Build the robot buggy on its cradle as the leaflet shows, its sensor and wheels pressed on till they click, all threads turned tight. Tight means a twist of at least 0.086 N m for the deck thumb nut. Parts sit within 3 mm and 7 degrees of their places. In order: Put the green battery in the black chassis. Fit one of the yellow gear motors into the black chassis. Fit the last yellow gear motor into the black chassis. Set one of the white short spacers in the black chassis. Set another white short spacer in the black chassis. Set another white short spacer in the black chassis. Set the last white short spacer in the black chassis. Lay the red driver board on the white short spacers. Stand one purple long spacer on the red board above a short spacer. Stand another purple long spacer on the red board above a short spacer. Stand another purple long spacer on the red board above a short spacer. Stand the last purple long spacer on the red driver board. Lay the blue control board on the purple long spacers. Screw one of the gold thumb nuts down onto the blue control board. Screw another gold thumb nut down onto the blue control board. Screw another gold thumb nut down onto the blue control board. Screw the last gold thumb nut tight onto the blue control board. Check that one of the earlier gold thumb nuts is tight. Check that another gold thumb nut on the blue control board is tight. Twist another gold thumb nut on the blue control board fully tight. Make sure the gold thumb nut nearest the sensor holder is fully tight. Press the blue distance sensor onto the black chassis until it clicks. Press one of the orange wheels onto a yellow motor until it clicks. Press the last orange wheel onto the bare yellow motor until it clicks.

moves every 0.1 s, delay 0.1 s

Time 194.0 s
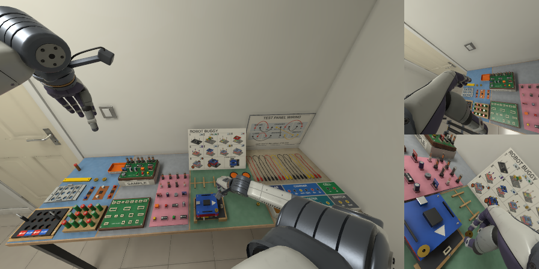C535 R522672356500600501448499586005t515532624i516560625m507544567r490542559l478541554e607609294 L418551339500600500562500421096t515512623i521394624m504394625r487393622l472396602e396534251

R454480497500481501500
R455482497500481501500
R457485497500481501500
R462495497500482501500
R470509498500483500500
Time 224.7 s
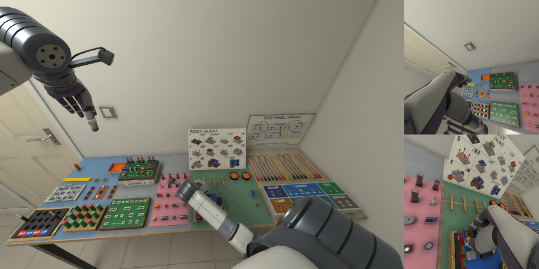C535 R495676353499600500563501578004t516533624i516560626m506544568r490540560l479540554e544643282 L418551339500600500562500421096t515512623i521394624m504394625r487393622l472396602e396534251

R499499500500499499500t500501500i500499500m500500501r500500501l500500501
R500500500500461499500t500498500i500501500m500500502
R502500500501444500500t500496500i500503500e568494507
R501500500501441500500i500503500
R500499500500440500500e573477523
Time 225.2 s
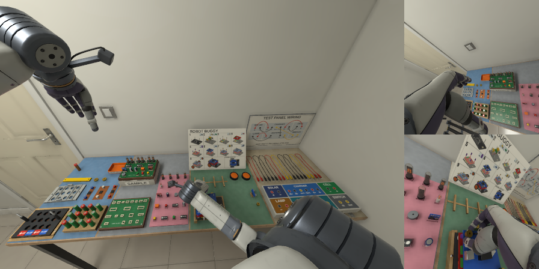C535 R495676354500600500516500599009t516530624i515563626m506544570r490540561l479540555e560640285 L418551339500600500562500421096t515512623i521394624m504394625r487393622l472396602e395534252

R499499500500439500500i500502500m500500501r500500502l500500501
R499499500500440501500m500500502l500499502
R499499500499442501500t500505500i501493499m500499504r500500505l500499505
R500499500499445501500
R501499501500453502500i500496499
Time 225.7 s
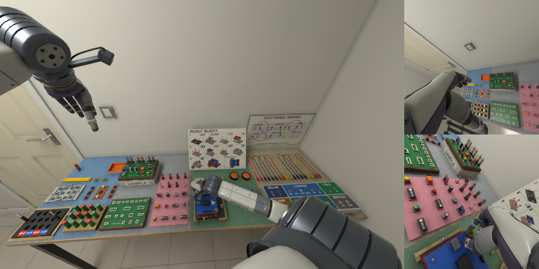C535 R494676353501600500423501564005t516532624i516562626m506543574r490540566l479539559e588620305 L418551339500600500562500421096t515512623i521394624m504394625r487393622l472396602e396534251

R501499501500488502500i499499499
R500499500500526501500t500503499i501493498r500500499l500500499
R499499499500549501500t500508497i502488497m500500497r500500497l501500498
R500499500500557500500t502512496i502485495l501500497e459549453
R500499501500560500500m500500497r500500497
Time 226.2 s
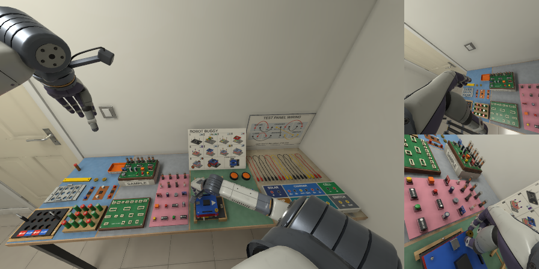C535 R495676353500600500452500588004t514533624i516560626m506543572r490540564l479539558e582629296 L418551339500600500562500421096t515512623i521394624m504394625r487393622l472396602e396534251

R500499501500560500500m500500497r500500497l501500497
R500499500500560499500i502487496m500500497r500500497e430529473
R500499500500561499500t502512496m500500497r500500497l501501498
R500499500501560499500m500500497r500500497l500500498
R499499500500558499500t501511497i502489497l500500498e430503497
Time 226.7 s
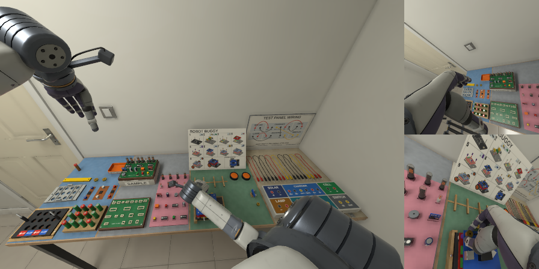C535 R495676353499600500553501585004t515533624i516560625m507544568r491540560l480539554e548643282 L418551339500600500562500421096t515512623i521394624m504394625r487393622l472396602e396534251

R499499499500526499500t500505499i501495499m500500499r500500499l500500499
R499499500500482499500t500499500i500501500m500500502r500500502l500500501
R502500500500451499500t500497500i499502499r500500502
R502499500500442500500t500496500i500503500e571491510
R501499500500440501500i500503500
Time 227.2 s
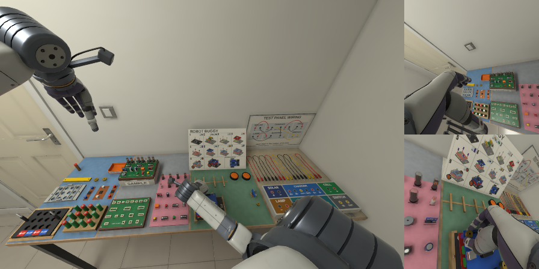C535 R495676353501600500528500596008t515530624i515562625m507544569r491540561l479539554e557641284 L418551339500600500562500421096t515512623i521394624m504394625r487393622l472396602e396534251

R499500500500440501500t500499500l501500501
R498500501500441501500m500500502r500500502l500500502e566464535
R498499501500441501500t500502500i500497500m500500505r499500505l500500505
R500499500500442501500t499505500i500494500
R500499500500445501500i500494500
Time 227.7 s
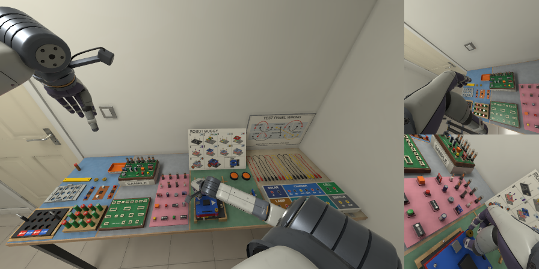C535 R495676353501600500431501572007t515531624i515563626m507544573r490540565l479539559e588622303 L418551339500600500562500421096t515512623i521394624m504394625r487393622l472396602e396534251

R501499502500467501500t500504500i500499499
R501499502499506501500t500504500
R499499500499537501500t500503499i501492498
R499499500500553501500t501508497i502487497m500500498r500501498l500500498
R500499501501558500500t503512496i503483495m500500497r500500497l501500497
